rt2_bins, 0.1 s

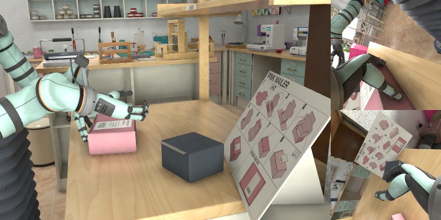R 519 -251 969, 64 77 -1, 64 -54 -55, 39, tips 13 14 105, 17 66 105, 3 65 105. L 384 6 811, 33 -5 -94, 18 98 1, 81, tips 13 11 103, 18 -89 104, 4 -90 105. Base. Camera 458 -1001 1142, 17 95 -26, 98 -18 -3

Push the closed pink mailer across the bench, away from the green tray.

0 128 128 128 128 128 128 130 128 128 128 128 128 128 128 128 128 139 128 128 128 129 129 0 128 128 128 128 128 128 128 128 128 128 128 128
